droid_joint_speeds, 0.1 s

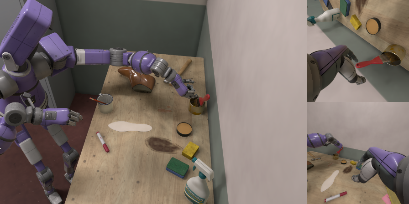R joints 90 42 -43 129 -109 64 -128, 429 17 303, 3 58 -81, 78 49 38, 21, tips 15 22 125, 15 72 126, 6 44 74, -10 40 66. L joints 84 63 -41 74 42 -57 -68, 630 588 221, 40 86 -33, -73 51 45, 39, tips 15 -10 125, 15 -83 126, 7 -43 74, -10 -40 66. Torso joints 457. Camera 1106 -321 1146, -44 54 -72, 75 66 5

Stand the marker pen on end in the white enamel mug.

[0.26, -0.30, -0.38, -0.02, -0.21, 0.32, -0.24, 0.78, 0.000, 0.000, 0.000, 0.000, 0.000, 0.000, 0.000, 0.000, 0.000, 0.000, 0.000, 0.000, 0.00, 0.00, 0.00, 0.01, 0.00, 0.00, 0.00, 0.59, 0.000, 0.000, 0.000, 0.000, 0.000, 0.000, 0.000, 0.000, 0.000, 0.000, 0.000, 0.000, 0.000]
